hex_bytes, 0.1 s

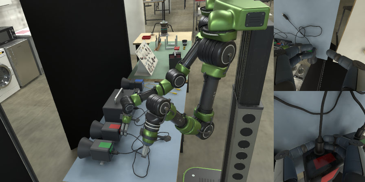R -174 927 1075, -24 90 -37, -11 -40 -91, 18, tips 0 -18 128, 12 17 130, -12 17 131. L -26 692 705, -18 93 31, -32 25 -91, 32, tips 0 25 130, 12 -24 130, -12 -24 130. Base. Camera 983, -5 49 87, 99 10 0

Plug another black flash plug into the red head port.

8258337918067F8819CFB8007DD807800823806800824807800800800800800800BF8800800800800800800800800800800800800
